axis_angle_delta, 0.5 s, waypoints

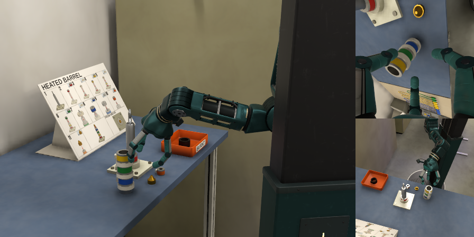R 216 391 123, 14 40 -91, -97 -14 -22, 70, tips 0 -44 153, 38 22 153, -37 22 153. Base. Camera -1011 436 652, 94 -11 -32, -12 -99 0

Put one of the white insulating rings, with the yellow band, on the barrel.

position: 1.5 4.1 -3.0; rotation: 0.23 0.94 -0.26 0.3; gripper: 7.1; thumb: 0.0 0.0 0.0; index: 0.0 0.0 0.0; middle: -0.1 0.0 0.0
base: 0.0 0.0 0.0
